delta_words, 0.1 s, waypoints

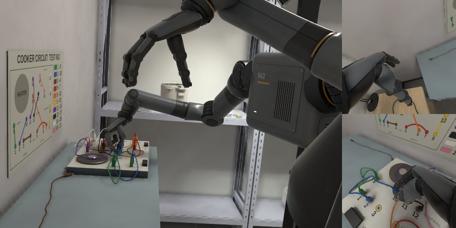R -188 399 1366, 29 87 -41, -93 15 -34, 0, tips 16 36 123, 24 57 125, 6 45 63, -14 43 56. L -20 52 665, 0 100 0, 93 0 36, 96, tips 17 13 122, 29 -106 123, 6 -107 125, -18 -107 121. Base. Camera 468, 1 17 99, 100 -8 0

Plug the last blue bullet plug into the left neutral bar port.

R down 3 open 1t502511497i499489496m500499501r500499500 L right 0 B500500500
